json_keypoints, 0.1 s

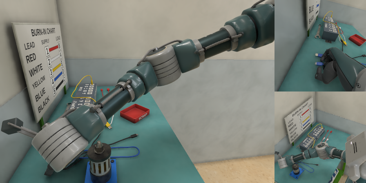R 676 -161 820, 41 -8 -91, -21 -98 -1, 11, tips 17 28 107, 18 66 108, 6 43 74, -10 40 66, -21 39 60. Base. Camera 516 203 1194, -18 -91 -39, -98 17 4
{"arm": {"points": [626.7, -151.6, 929.3, 679.2, -146.0, 820.4, 672.6, -176.4, 820.1], "thumb": [17.1, 28.4, 106.5], "index": [17.7, 65.8, 107.6], "middle": [6.2, 43.2, 74.5], "ring": [-9.9, 40.2, 66.3], "little": [-21.4, 39.2, 59.6]}, "base": [0.0, 0.0, 0.000]}

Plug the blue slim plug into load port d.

{"arm": {"points": [626.4, -152.6, 925.6, 678.8, -146.5, 816.7, 672.3, -176.6, 816.2], "thumb": [17.2, 28.3, 106.5], "index": [17.3, 65.6, 107.5], "middle": [6.2, 43.3, 74.1], "ring": [-10.0, 39.5, 66.1], "little": [-21.0, 38.5, 59.2]}, "base": [-0.1, -0.1, 0.000]}
